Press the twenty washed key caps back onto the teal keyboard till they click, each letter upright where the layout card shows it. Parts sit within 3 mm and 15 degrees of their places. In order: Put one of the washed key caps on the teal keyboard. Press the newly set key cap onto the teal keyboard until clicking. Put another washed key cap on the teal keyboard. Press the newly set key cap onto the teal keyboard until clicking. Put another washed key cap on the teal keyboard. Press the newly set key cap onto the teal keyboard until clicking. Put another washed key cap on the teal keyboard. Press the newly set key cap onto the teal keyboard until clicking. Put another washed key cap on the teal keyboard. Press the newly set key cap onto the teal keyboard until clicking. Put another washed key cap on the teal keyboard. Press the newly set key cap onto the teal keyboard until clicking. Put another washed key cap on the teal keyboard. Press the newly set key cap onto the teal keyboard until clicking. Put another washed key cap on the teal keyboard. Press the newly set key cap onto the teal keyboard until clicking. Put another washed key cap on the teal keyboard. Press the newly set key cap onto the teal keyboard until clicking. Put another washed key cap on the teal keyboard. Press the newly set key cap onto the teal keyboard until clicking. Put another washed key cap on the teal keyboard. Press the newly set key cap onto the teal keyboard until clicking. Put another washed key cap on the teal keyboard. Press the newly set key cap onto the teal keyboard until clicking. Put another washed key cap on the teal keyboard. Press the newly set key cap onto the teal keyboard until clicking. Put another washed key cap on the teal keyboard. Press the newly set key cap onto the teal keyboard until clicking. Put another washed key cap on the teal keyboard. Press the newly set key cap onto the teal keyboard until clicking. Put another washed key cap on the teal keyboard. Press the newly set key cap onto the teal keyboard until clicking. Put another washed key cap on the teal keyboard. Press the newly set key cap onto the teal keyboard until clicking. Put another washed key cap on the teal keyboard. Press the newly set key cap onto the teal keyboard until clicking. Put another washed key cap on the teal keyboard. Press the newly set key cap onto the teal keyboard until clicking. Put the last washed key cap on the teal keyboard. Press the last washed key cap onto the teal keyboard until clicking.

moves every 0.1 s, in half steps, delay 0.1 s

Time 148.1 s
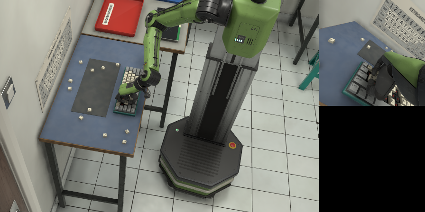C552 R497872537501600500401501515005t518532607i519559608m507544563r490542556e528801604

R500506500
R500506500
hold
hold
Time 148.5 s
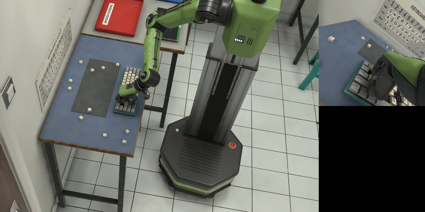C552 R497873537502600501401502516005t518532607i519559608m507544563r490542556e529802604

hold
Rt500502499i500497499
Rt499500500i500499500
Rt500498500i500502500
Rt500497500i500503500
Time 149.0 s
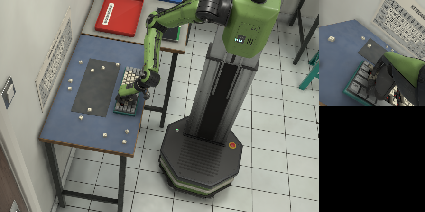C552 R497873537502600501401502516005t517532607i518559609m507544563r490542556e529802604

Rt501496500i500504499
Rt500499500i499504500m500499504r500499504
Rm500499507r500498506
Ri499501500m500499508r500498507
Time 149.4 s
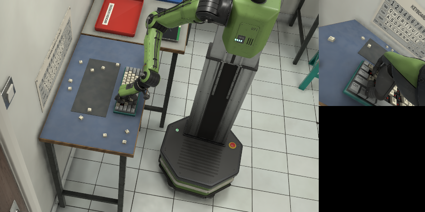C552 R497873537502600501401502516010t518529607i518564608m507544565r490542558e529802604

R500498500m500500506r500499506
R502494501m500500504
R512494500500500500500
R528496499500500496500m500501502r500500501
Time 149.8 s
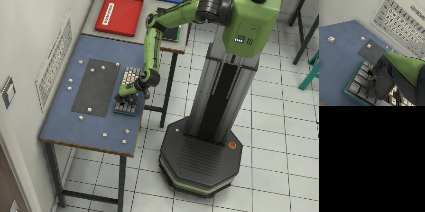C552 R497872537501600501401501516009t518529607i517564608m507543573r490540565e528802604

R532500499498500495500
R518504501
R504508500501500498500
R500510500
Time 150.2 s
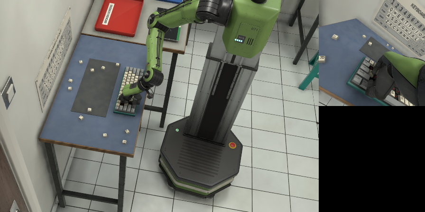C552 R502873537504600500401504516010t518529607i517564608m507544574r490540566e531803604

R501510498501500498500
R503512499
R503512499
Ri500500501
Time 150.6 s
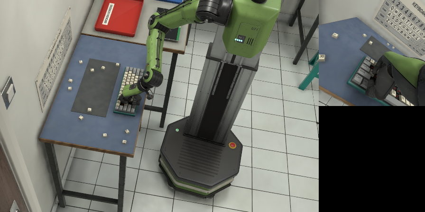C552 R502873537505600500401505516010t518529607i518565607m507544574r490540566e531804604

hold
Ri500500502
hold
R503498499
R503480499501500503500i500500503
R488470489502504505500t499493499i499508501
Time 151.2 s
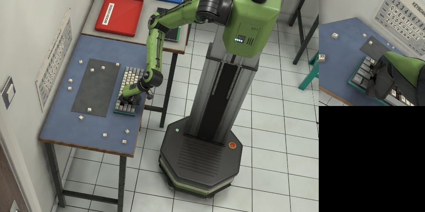C552 R502873537505600500401505516010t518529607i518565608m507544574r490540566e531804604

R464472474501510510500i499507499
R439484462501518510500t499494500
R418496455504522509500
R407504454503524506500
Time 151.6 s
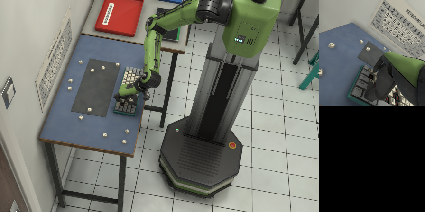C552 R495868532499600501403499523020t517523606i517571608m507544574r490540566e528805598

R402506458503524506500
R403508465502524505500
R404510470501524503500
R406508476499522502500
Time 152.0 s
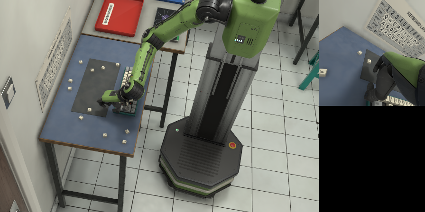C552 R473870522496600504409494541021t517522607i517572608m507544574r490540566e523809576

R410504481497520501500
R415500485497520501500
R420498488496520498500
R433496493496516498500
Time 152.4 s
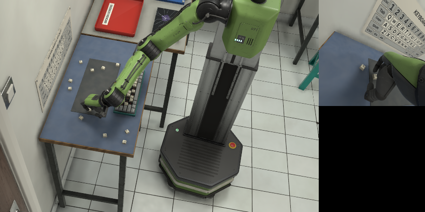C552 R454872518497600504417496555021t517522607i517572608m507544574r490540566e518806559

R454496497496510498500
R472496501497506501500
hold
hold
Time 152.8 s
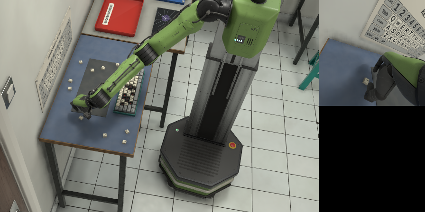C552 R445871517499600502421498561021t517522607i517572608m507544574r490540566e516803553

R501498503500500500500
R500500500
R500500500
hold
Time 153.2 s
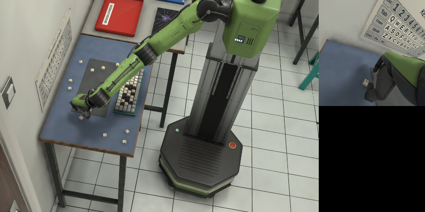C552 R445871517499600502421498561021t517522607i517572608m507544574r490540566e516803553

hold
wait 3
R500504500
R500516500e499518502
R502528501e499532502
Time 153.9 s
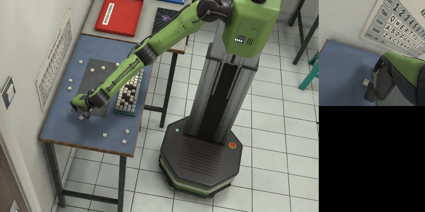C552 R445871517499600502421498561021t517522607i517572608m507544574r490540566e516803553

R500532500e499536502
R498520499500500500500e500524500
hold
hold
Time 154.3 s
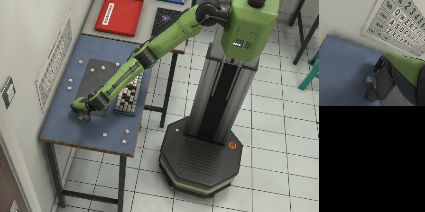C552 R445877517499600502421498561021t517522607i517572608m507544574r490540566e516809553

hold
hold
hold
R500506500t501505500i501495500
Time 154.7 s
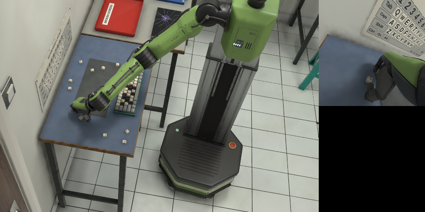C552 R445877517499600502421498561021t517522607i517572608m507544574r490540566e516809553

R502510501
R500514500498500499500i501495500
R500516500498502499500
R500512500t500501500
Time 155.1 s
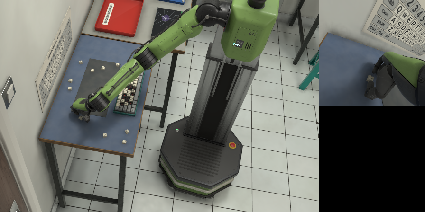C552 R445879517499600501421499561013t517527607i518567608m507544574r490540566e516809553

R502508501t500498500
R500502500500500500500t500500499i500496499m500500498r500500499
Rt500501500i500499500m499500500r500500501
Rt500503499i500498499m500499500r500501500
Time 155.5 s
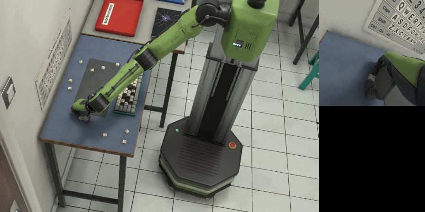C552 R445881517500600500421500562012t517527606i518564607m506544573r490540565e516809551

Rt500503500i500497501r500500501
Rt500504500i500496501
Rt500504501i500496501
Rt500504500i501495500
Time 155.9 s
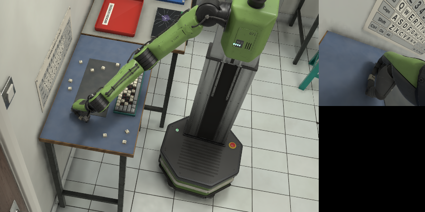C552 R445881517500600500421500562007t518531606i518561608m507543574r490540566e516809551

Ri501494500
Rt500499499i500499499
Rt500502498i500497498m500501499r500500498
Rt501504497i501496496m500500497r500500497
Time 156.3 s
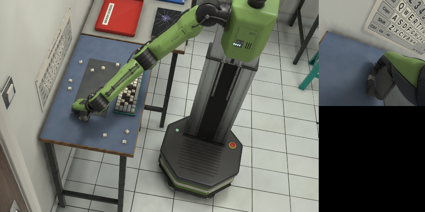C552 R445880517500600500421500562005t517531607i518559609m507543574r490540566e516809551

Ri501496498
Rt500505498i501494497m500500497r500500497
Rm500500497r500500497
Rm500500497
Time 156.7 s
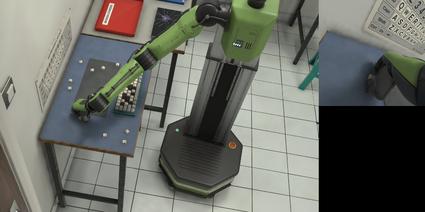C552 R445880517500600500421500562004t518532607i518560608m507543570r490540563e516809551

Rm500500497r500500497
hold
R502492501m500500497r500501497e500492500
R502476501e500476500
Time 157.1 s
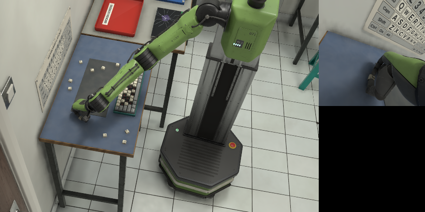C552 R445880517500600500421500562004t518532607i518559608m507543567r490540559e516808551

R500458500m500500497r500501498e499462502
R500446500e498456504
R502444501e498454504
R502448501m500501499r500501499e499454502
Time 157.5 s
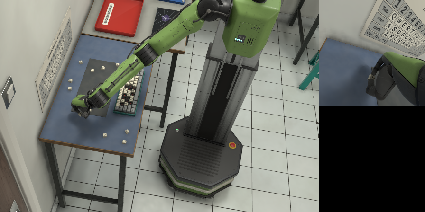C552 R445870517499600501421499562004t518532607i518559608m507543564r490541557e516799552

R502452501e500454500
R500456500e500454500
R500466500e502456496
R500480500e502470496
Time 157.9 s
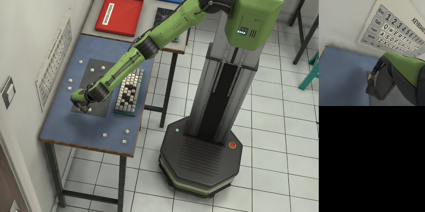C552 R445861517500600501421499562005t518532607i518559608m507544563r490542556e516792552

hold
hold
R507504504502492501500
R514508508503484504500
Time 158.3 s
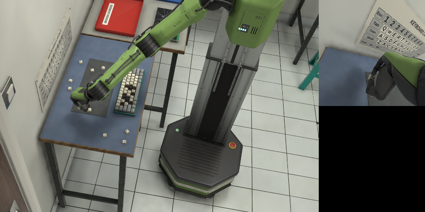C552 R445860517500600500421500561005t518532607i518559608m507544563r490542556e516788551

R524514515503474506500
R532518517502466505500
R535520519502460505500
R534518521502460505500
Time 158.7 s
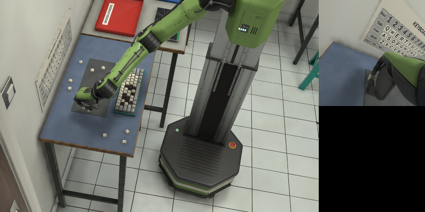C552 R451863521496600502410495544005t518532607i518559608m507544563r490542556e519792563

R536516522503462504500
R538514523501462503500
R538512526501460503500
R537512527500460500500
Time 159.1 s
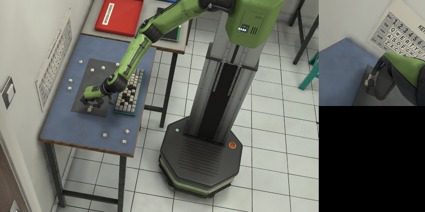C552 R459866526492600502401492512005t518532607i518559608m507544563r490542556e521791583

R537510527500460500500
R540508527500460500500
R537504527501462498500
R537504527499462497500
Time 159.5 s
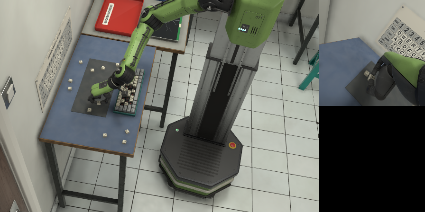C552 R466867531492600500401492487005t518532607i518559608m507544563r490542556e521787594

R536502529500462496500
R536500529500460496500
R536500529501460494500
R536500529503462495500
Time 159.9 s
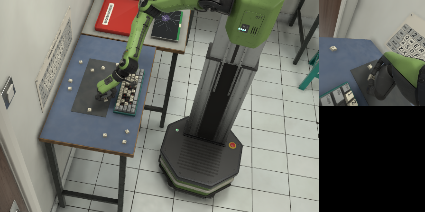C552 R473867537495600498409494459005t518532607i518559608m507544563r490542556e519778604

R535500528504462493500
R535500528502462492500
R535500528502462492500
R535498528502462492500
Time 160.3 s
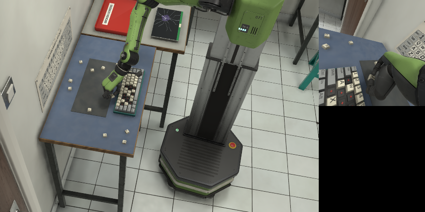C552 R480868543500600500424499435005t518532607i518559608m507544563r490542556e516769609

R536498531502460492500
R536500531502460492500
R535498533501462494500
R535498533501462494500
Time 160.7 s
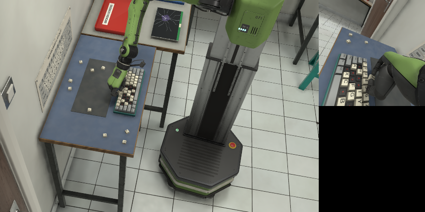C552 R489868550505600502448504414005t518532607i518559608m507544563r490542556e513760612

R537498536501462494500
R538500539501462494500
R538504543500460496500
R537508545497462501500
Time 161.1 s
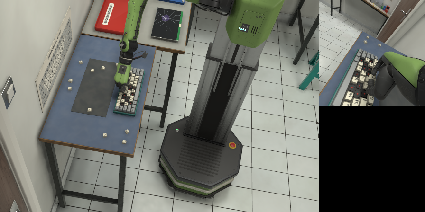C552 R496868557507600504471506404005t518532607i518559608m507544563r490542556e512757613

R531512540495472504500
R522514530495484509500
R512510516497492505500
hold
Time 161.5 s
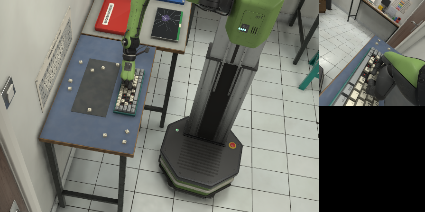C552 R501871564503600502489502401005t518532607i518559608m507544563r490542556e516758617

hold
R498500499500500500500
hold
hold
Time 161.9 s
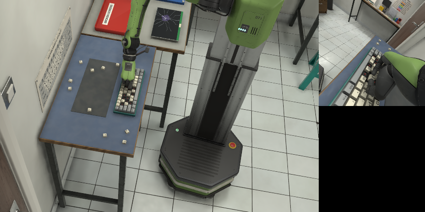C552 R501871564503600502490502401005t518532607i518559608m507544563r490542556e516758617

R503502499499502502500
R501504498
R500506500497504501500
R499506502497504501500
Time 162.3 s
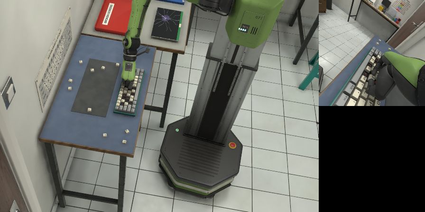C552 R501872564502600502489502401005t518532607i518559608m507544563r490542556e517759618

R500506500
R501504498499502502500
hold
hold
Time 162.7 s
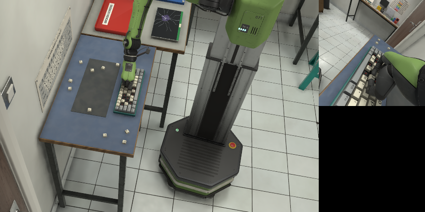C552 R501873564502600500487501401005t518532607i518559608m507544563r490542556e518761619

R500500500
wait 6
Rt500502499i501497499
Rt501500500i500499500
Rt500498500i500502500
Rt500497500i500503500
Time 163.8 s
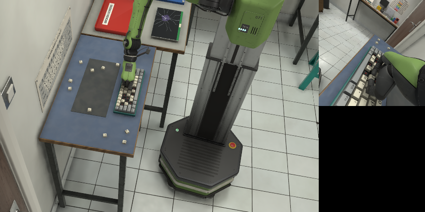C552 R501873564502600500486501401005t518532607i518559608m507544563r490542556e519761619

Rt499496501i499504500
Rt499498500i499504500m500499504r500499504
Rm500500506r500499505
Rt500501499m500500506r500499505
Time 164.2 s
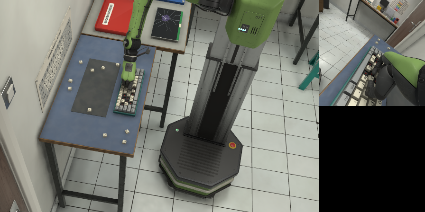C552 R501873564502600500487501401011t517528607i518564608m507544565r490542558e519761619

R500498500m499500506r500499505
R500494500m499499505r500499505
R500494509501498498500
R502496526501496494500m500500502
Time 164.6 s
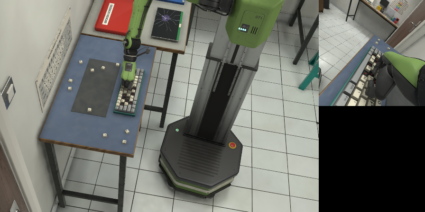C552 R501872565502600500487501401010t518529606i517565608m506543573r490540565e518760619

R502500530
R499506518500498500500i500499499
R502508505500500504500
R502508501500502504500
